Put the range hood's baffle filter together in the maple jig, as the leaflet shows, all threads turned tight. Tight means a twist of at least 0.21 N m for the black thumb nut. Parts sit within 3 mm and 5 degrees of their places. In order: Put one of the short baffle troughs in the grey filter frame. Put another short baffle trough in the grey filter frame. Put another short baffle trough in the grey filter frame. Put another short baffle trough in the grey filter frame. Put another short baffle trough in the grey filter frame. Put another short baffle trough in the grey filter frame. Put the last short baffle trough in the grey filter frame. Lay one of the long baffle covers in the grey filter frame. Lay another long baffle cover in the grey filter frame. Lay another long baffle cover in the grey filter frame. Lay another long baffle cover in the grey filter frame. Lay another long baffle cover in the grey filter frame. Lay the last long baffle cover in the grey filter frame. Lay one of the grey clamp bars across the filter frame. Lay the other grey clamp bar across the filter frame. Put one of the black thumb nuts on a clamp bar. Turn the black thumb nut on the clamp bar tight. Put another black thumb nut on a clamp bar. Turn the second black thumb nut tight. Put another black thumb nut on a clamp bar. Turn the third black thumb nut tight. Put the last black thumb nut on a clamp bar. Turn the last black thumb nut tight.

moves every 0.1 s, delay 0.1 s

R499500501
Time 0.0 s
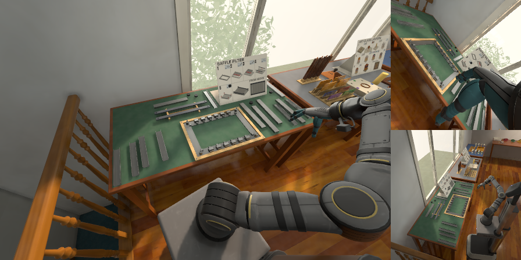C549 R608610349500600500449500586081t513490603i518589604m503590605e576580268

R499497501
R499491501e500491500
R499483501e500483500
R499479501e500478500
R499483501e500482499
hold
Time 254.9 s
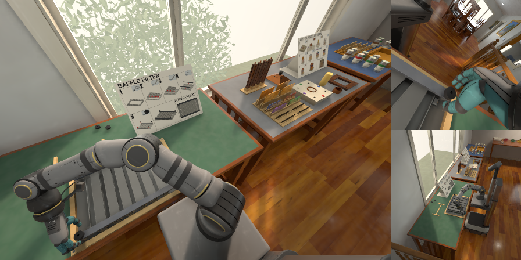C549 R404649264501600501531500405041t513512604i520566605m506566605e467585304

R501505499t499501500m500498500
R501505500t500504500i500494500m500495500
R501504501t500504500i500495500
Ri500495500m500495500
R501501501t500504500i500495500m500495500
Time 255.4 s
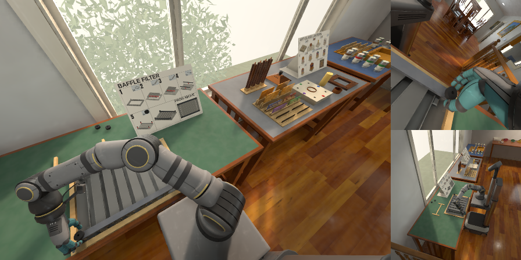C549 R404650264500600501532501405032t513517604i520561605m506561605e467585304

Rt500504500i500495500m500495500
Rt500504500i500495500m500495500
Rt500504500i500499500m499500500
Rt500501500i500498500m500499500
R500500501500502500500t500504499i500497499m500497499
R501500501500508500500t500506498i499495498m500495498
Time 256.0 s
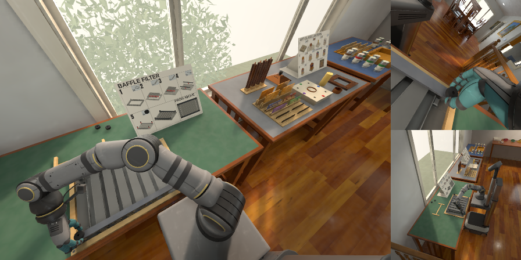C549 R404651264500600501532501405023t513521605i520556606m505557606e467585304

R501500501500517500500t500507498i499494498m500494498
R501499501500529500500i499495499
R500499501500541500500t501506499
R500499501500554500500t503506499
R500499501500564501500i499496499
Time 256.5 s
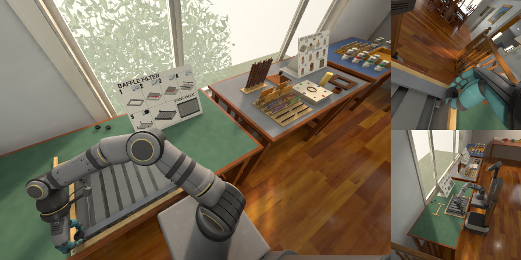C549 R404651263500600501507501400021t510522604i520555605m506556605e471580307

R501499502499571501500
R502500502499572501500t506507499m499497499
R502500502499567500500
R502500502500559500500
R501499503500553501500
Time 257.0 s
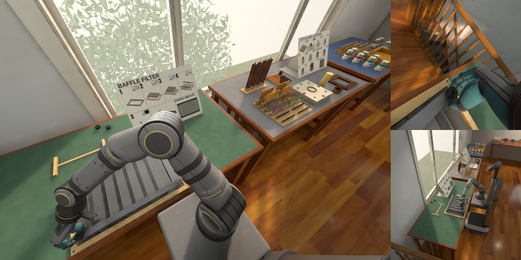C549 R404651263502600501421502438021t511521604i520554605m505556605e486560296

R501498503500546502500e514481438
R501497502500541502500
R501497502500536502500
R500497503500528501500
R500497503500520501500
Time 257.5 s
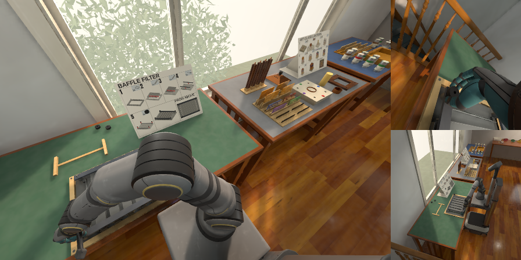C549 R404652263501600500401501488020t514523604i520555605m505557605e490555277

R500497504
Rt502505499m500493498
R500498503501503500500
hold
hold
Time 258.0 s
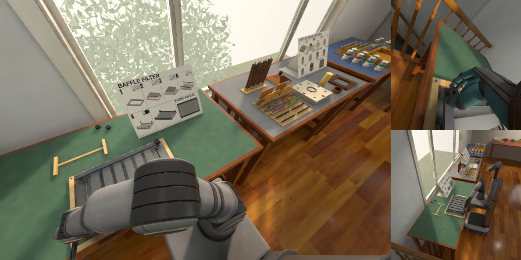C549 R404651264500600500400500505021t514522604i521555605m505557606e491555268

R501498503
hold
R501499503500503500500
R501499502500513500500e502503482
R501499502500521500500
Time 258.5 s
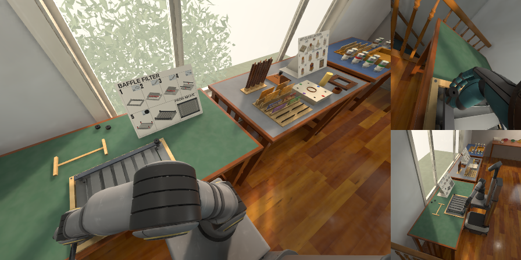C549 R404651264500600500400500507021t514522604i521555605m505557606e492555267

R501498502501524500500
R501498501501521500500t501504499i499496499m500497499
R501498500501515500500t500501500i500499500m500501500
R500498500501510500500t501499500i500501500m500502500
Rt501499500i500501500m500502500
